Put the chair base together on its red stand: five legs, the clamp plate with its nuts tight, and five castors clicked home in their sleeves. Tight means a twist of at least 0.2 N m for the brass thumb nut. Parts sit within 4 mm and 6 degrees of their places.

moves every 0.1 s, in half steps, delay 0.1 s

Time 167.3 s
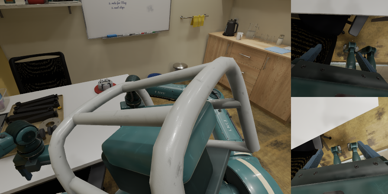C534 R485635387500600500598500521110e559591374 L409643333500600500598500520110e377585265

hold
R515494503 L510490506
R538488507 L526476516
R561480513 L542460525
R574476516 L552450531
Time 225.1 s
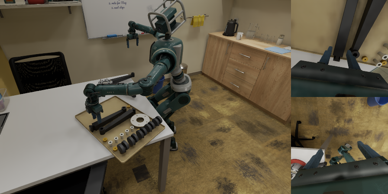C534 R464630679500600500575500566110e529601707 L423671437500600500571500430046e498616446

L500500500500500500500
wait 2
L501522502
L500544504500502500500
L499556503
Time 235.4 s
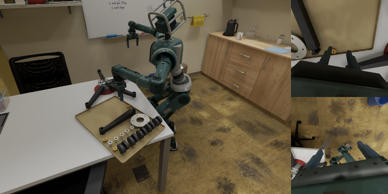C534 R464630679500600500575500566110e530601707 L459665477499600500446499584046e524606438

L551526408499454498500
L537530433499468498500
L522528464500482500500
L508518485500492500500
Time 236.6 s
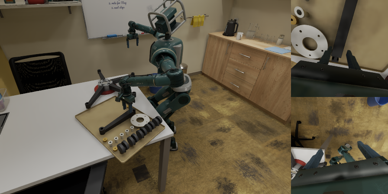C534 R464630679500600500575500566110e529601707 L468674462500600500428500569046e536599439

L500548500
L500530500
hold
hold
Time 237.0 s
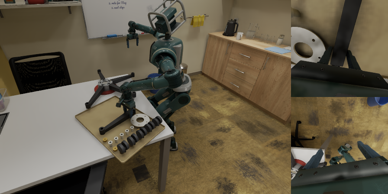C534 R464630679500600500575500566110e529601707 L468683462500600500429500570046e534600439

L500498500500502500468
hold
hold
hold
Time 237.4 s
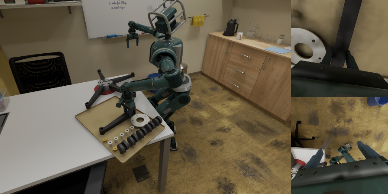C534 R464630679500600500575500566110e529601707 L468682462500600500430500571036e535600439

hold
hold
L498488501
L496474505
L483456520498504501500
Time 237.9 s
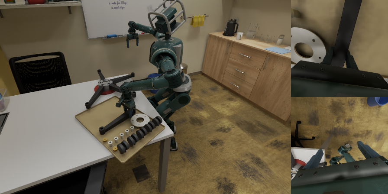C534 R464630679500600500575500566110e529601707 L468680462501600501430500571036e535600439

L467446540498508501500
L442446566498514501500
L424454584500520500500
L415460596500522500500
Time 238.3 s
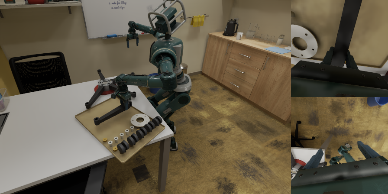C534 R464630679500600500575500566110e529601706 L457670475501600500436500577036e523606438

L412460600501522502500
L410462601499522503500e370540540
L410466601499524503500
L410470601498524501500
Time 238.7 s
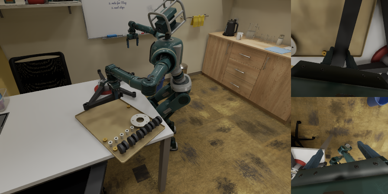C534 R464630679500600500575500566110e529601706 L436662498501600500452500587036e495615447

L413474602498522501500
L411478602499522503500
L410480601500522504500
L410482601501522502500e414488599
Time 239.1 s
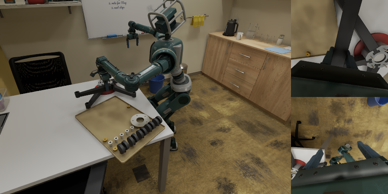C534 R464630679500600500575500566110e529601706 L420658517501600500464500593036e472618465

L410482601499522503500
L410484601500522504500
L411488598500522504500
L414496594500520504500
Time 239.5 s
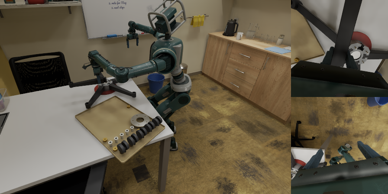C534 R464630679500600500575500566110e529601707 L402655538502600500480500598036e457614489

L418506590500520504500
L435524570500516504500
L454540546500510504500
L473542521500504504500
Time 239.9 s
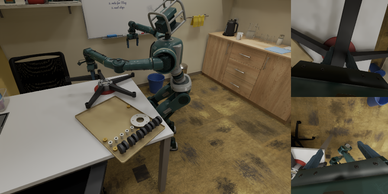C534 R464630679500600500575500566110e529601707 L389660554501600500491500600036e452612514

L488532506
L495518498
hold
hold
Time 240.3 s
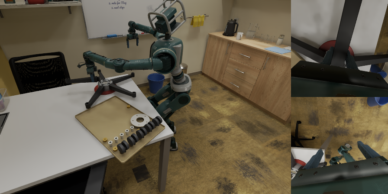C534 R464630679500600500575500566110e529601706 L388664555500600500491500600036e453613516

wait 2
L499508498
L499518498
L500522500498502501500
L498518501
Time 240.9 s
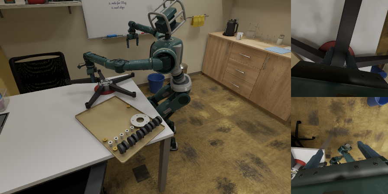C534 R464630679500600500575500566110e529601707 L388667554500600500491500600036e453615516

L498510501
L498510501501500502500
hold
hold
